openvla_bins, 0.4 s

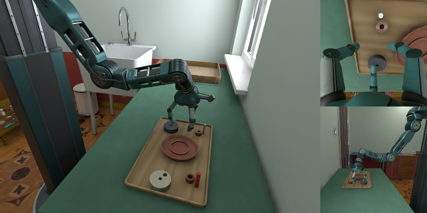R 101 63 753, -2 88 48, -69 34 -64, 76, tips 0 -46 153, 40 23 153, -40 23 153. Base. Camera 1223, 2 -88 -48

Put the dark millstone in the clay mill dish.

105 122 125 129 92 108 132 128 128 128 128 128 128 128 128 128 128 128 128
